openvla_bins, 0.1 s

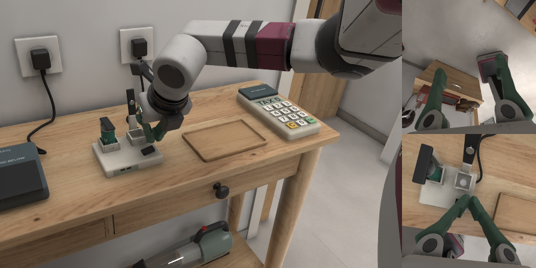R -94 -1 706, -29 50 82, 87 -22 44, 0. L -463 303 121, -7 83 55, 27 -51 81, 100. Camera 454, 7 -83 -55

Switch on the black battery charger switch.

128 132 130 128 128 128 1 128 128 128 128 128 128 255
